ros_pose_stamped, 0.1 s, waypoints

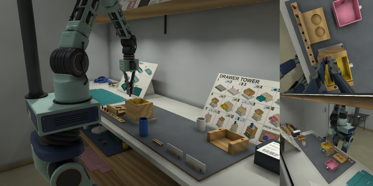R 421 223 168, 0 0 -100, 100 -1 0, 9. Base. Camera -213 -849 466, 53 81 -24, 83 -55 -1
pose: {position: {x: 0.4215, y: 0.2225, z: 0.1681}, orientation: {x: 0.710, y: 0.704, z: 0.000, w: 0.001}}
gripper: {position: 0.0086}
base: {forward: 0.0000, left: 0.0000, turn_left: 0.000}

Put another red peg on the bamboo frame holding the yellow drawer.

pose: {position: {x: 0.4216, y: 0.2202, z: 0.1509}, orientation: {x: 0.710, y: 0.704, z: 0.006, w: -0.002}}
gripper: {position: 0.0000}
base: {forward: 0.0002, left: -0.0003, turn_left: 0.000}
